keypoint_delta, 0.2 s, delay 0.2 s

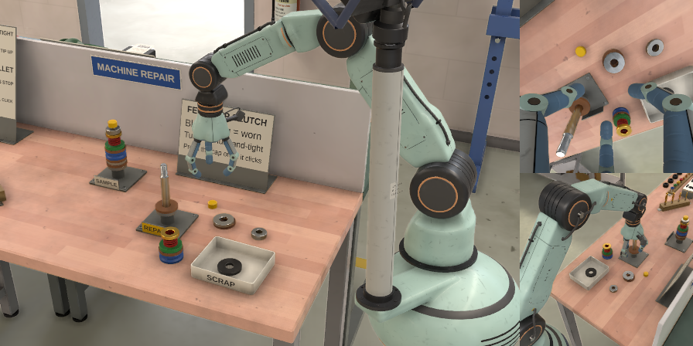R -113 831 1450, -1 100 0, 18 0 -98, 64, tips 0 -40 147, 34 20 146, -35 20 146. Base. Camera 1000, 0 50 86, 100 -1 0

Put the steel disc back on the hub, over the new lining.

R524589501503499505499499495i500500500m499500500 B500500500
